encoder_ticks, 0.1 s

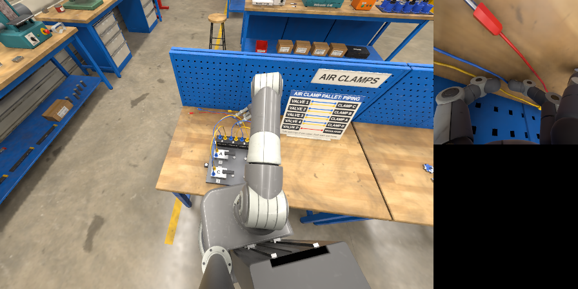R joints 16 68 -15 71 -122 -44 31, 734 -253 6, 27 12 -95, -23 97 5, 12, tips 0 -21 158, 30 123 158, 0 14 160, -30 125 157. Torso joints 876. Base. Camera 7 144 890, 51 -10 -85, -19 -98 0
2235,2824,1874,2858,657,1552,2399,12,0,-21,158,30,123,158,0,14,160,-30,125,157,876,0,0,2048

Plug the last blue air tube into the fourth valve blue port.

2236,2825,1875,2857,658,1550,2399,4,0,-18,158,30,125,157,0,9,160,-30,124,157,876,0,0,2048
